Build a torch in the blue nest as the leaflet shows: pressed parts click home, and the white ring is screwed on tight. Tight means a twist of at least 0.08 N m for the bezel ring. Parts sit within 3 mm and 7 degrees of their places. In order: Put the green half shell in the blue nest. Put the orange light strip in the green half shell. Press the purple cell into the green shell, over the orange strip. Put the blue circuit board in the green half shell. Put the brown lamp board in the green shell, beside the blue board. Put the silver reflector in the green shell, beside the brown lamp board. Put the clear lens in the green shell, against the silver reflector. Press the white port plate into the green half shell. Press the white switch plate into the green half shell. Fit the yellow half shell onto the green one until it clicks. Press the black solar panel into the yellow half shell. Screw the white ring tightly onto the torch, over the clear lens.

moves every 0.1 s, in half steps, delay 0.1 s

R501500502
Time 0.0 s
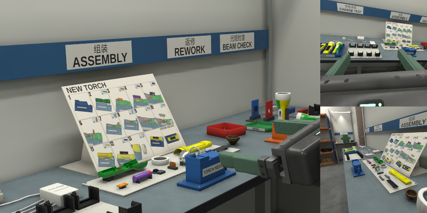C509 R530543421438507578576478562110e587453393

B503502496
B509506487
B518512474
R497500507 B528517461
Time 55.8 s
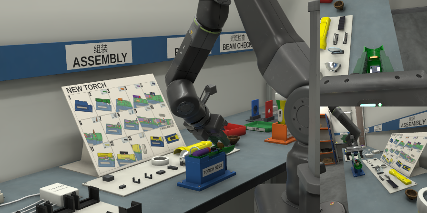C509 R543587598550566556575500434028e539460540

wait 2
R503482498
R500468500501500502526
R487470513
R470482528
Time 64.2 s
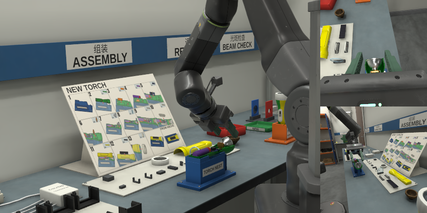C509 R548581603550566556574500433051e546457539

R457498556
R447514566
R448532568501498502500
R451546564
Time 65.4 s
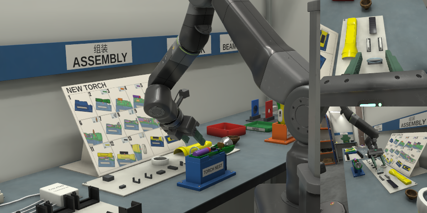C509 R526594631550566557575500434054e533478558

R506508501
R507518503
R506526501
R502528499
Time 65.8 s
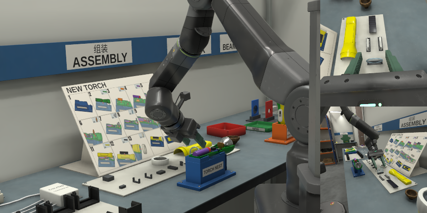C509 R526596632549566557575500434054e533479559

R501524497
R501516497
R502510499
hold
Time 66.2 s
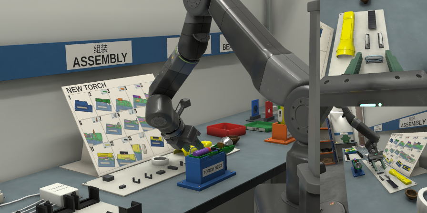C509 R526601632550566557575500434054e531483561

hold
R501498497500500500487
hold
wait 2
R503498498501500502493
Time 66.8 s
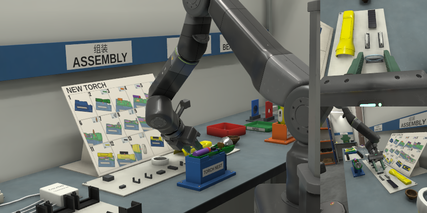C509 R526602632550566557575500434045e531483561

hold
hold
hold
R501482497
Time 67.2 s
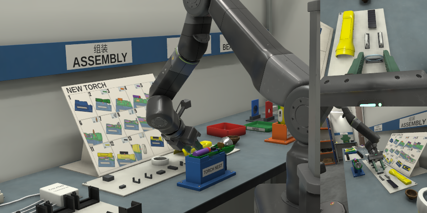C509 R527602632549566557575501434044e531483561

R502466496
R513456483
R526452467
R538438452
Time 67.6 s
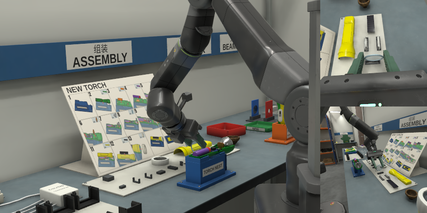C509 R528595630549566557575501434044e533478558

R548428441
R551424435499502498500
R551430435
R553458431
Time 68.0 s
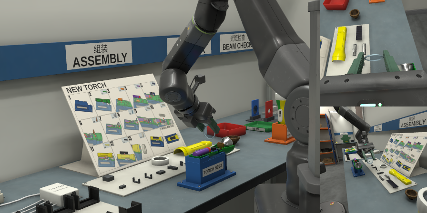C509 R538580617549566557575500434044e542464547

R557490429
R542514447
R526522470
R511518488
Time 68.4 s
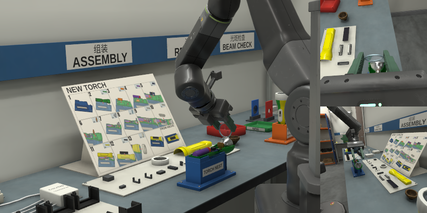C509 R548579605550566557575500434044e548456538

R504506495
hold
hold
R502508499
R502520499
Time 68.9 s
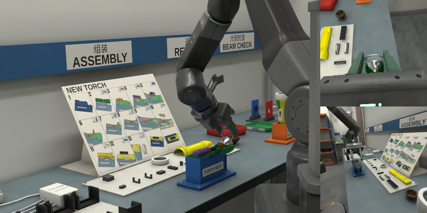C509 R548580604550566556575500434044e547457539

R502524499
R501522497
R501518497501500502500
R501514497
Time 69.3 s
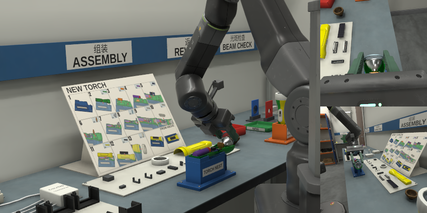C509 R549585604550566556575500434044e545460543

hold
R502500499
hold
hold
R502498499500500500510
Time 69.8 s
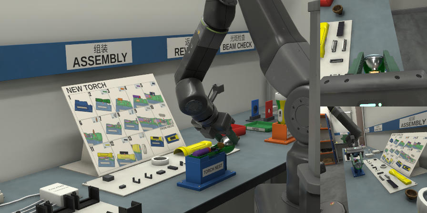C509 R548587604550566556575500434044e544461544

R502498499500500500507
hold
hold
hold
hold
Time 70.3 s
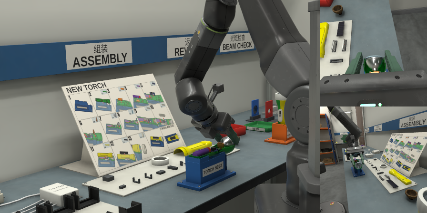C509 R548587604550566556575500434051e544461544

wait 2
R501488497
R501476497
R502468496
R502466503500500500463
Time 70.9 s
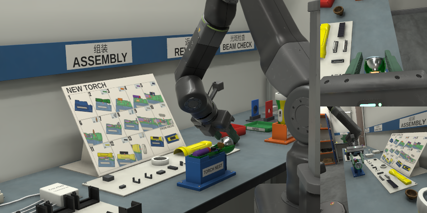C509 R548585604550566556575500434051e545459542

R497478525
R494496551
R490514577
R486524594
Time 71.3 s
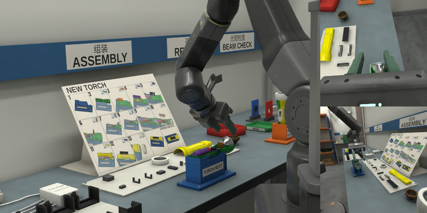C509 R548580609550566556575500434034e547458542

R485530597
R486536594
R487552581
R490564563
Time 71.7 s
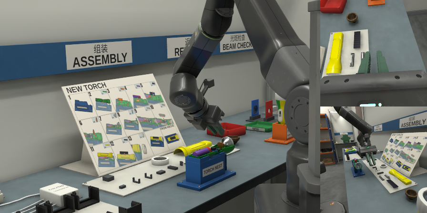C509 R544587630550566556575500433014e545469555

R493554542501498502500
R497534525
R499516510
hold
